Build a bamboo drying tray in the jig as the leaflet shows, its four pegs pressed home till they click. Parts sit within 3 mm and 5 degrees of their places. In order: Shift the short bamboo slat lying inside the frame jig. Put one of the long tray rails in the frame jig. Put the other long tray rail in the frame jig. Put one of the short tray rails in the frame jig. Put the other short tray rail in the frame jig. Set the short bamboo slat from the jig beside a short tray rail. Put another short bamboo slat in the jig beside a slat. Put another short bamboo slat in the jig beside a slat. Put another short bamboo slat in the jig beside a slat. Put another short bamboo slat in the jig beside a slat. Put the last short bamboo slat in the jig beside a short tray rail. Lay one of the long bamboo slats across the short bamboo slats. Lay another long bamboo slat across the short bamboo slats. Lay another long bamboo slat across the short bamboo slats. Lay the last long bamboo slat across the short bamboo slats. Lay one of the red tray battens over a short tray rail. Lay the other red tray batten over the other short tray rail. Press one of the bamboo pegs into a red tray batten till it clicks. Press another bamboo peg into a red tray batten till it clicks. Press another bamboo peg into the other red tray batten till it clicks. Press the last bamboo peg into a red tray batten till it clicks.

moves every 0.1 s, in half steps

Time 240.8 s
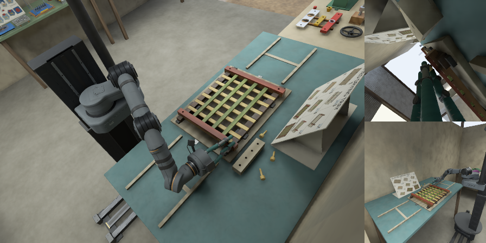C552 R515702372578513561493599487021e438653366

R500520502
hold
hold
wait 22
R502512502498500504515
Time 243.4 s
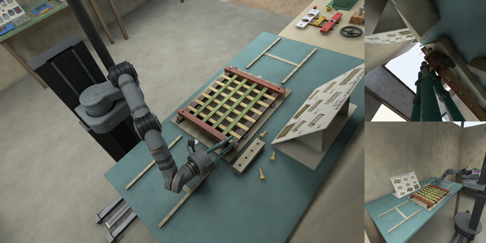C552 R515703372578513561493599488021e438654366

R502508502
R502500500
R502490500
R500478502
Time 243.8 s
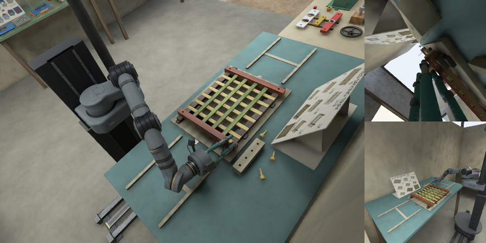C552 R515702372578515561492599487036e438652367

R500466502
R500460500
R500466500
R500476498
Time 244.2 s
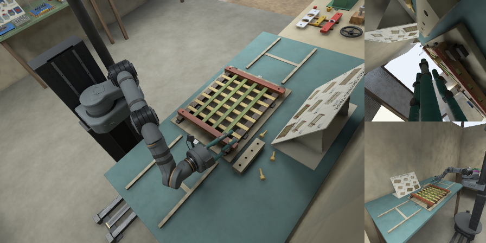C552 R515694372578515561491599486036e437646368

R500488500
R500496500
hold
hold
B500501500
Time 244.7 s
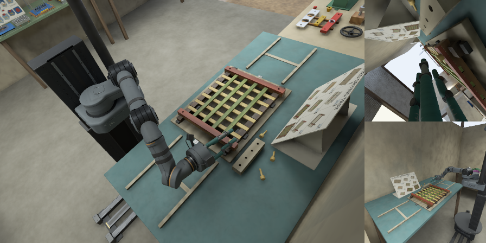C552 R515693372578515561492599487036e438645368

B500508500
B500519500
B500533500
B500544500
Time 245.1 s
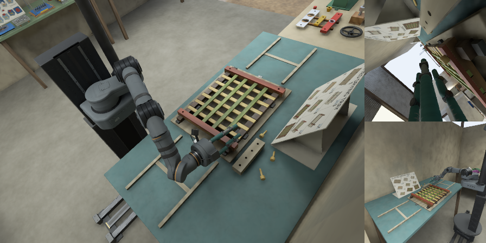C552 R522692379578515561492599487036e443645374

B500553500
B500559500
B500561500
B500559500
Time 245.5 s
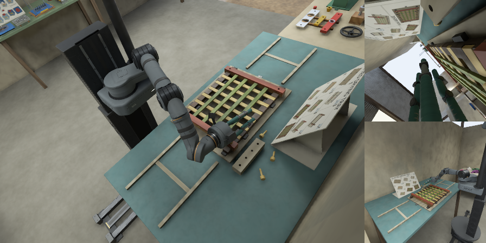C552 R541693398578515561492599487036e461645392

B500555501
B500548501
B500537500
B500525500
